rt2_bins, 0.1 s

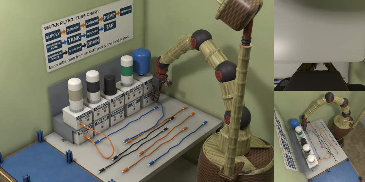R 672 -257 52, 17 -3 -98, -14 -99 0, 14. Camera -545 1661 1418, 50 -70 -50, -81 -58 0

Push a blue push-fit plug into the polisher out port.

0 127 128 128 128 127 128 203
